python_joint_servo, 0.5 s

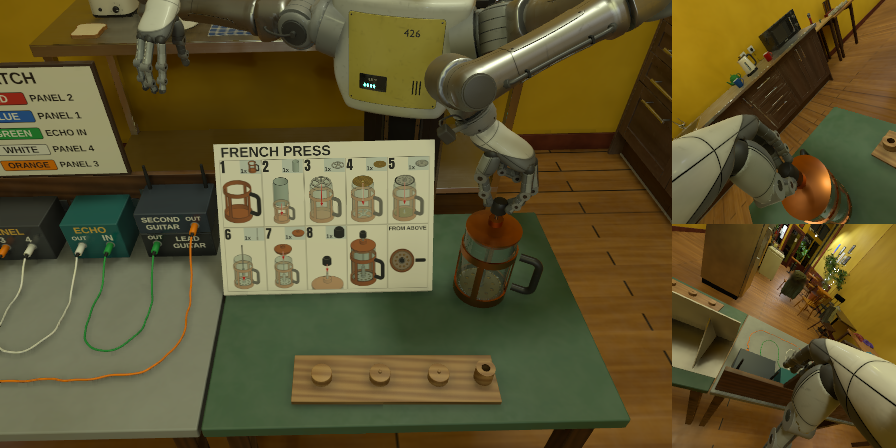R joints -9 89 50 123 -86 94 -150, 383 -412 325, 0 0 -100, 100 0 0, 104, tips 9 -10 133, 25 112 135, 7 113 135, -11 113 131. L joints 119 64 -113 111 -82 100 -30, 501 274 229, 0 0 -100, 2 -100 0, 20, tips 16 -33 134, 25 -68 135, 6 -69 135, -11 -45 63. Torso joints 667. Base. Camera 1242 217 803, -71 -23 -67, -30 95 -2
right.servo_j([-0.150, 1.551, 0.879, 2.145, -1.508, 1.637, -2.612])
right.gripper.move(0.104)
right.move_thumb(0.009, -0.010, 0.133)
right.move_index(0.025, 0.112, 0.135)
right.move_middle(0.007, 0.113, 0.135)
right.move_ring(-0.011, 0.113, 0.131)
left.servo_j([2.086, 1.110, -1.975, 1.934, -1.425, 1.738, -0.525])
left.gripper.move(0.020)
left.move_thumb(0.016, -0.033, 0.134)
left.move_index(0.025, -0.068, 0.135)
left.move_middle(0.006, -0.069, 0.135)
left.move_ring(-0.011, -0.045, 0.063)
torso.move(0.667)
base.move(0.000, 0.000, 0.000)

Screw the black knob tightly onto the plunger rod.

right.servo_j([-0.150, 1.552, 0.879, 2.146, -1.507, 1.637, -2.611])
left.servo_j([2.024, 1.067, -2.031, 1.697, -1.087, 1.828, -0.057])
left.gripper.move(0.004)
left.move_thumb(0.018, -0.063, 0.122)
left.move_index(0.023, -0.053, 0.130)
left.move_middle(0.005, -0.053, 0.128)
left.move_ring(-0.011, -0.045, 0.061)
